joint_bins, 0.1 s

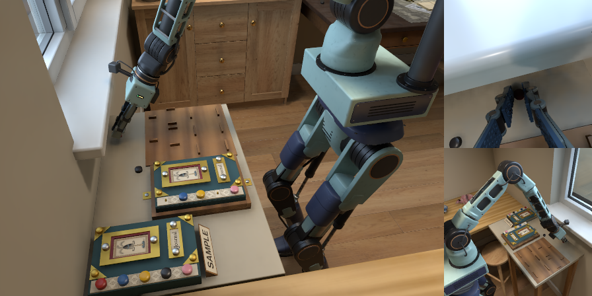R joints -2 51 -16 106 126 18 -126, 642 -99 40, 54 -2 -84, -3 -100 0, 18. Torso joints 407. Base. Camera 509 729 632, -16 -75 -65, -98 21 0

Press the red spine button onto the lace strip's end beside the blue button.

124 120 129 134 130 122 130 0 128 128 128 128
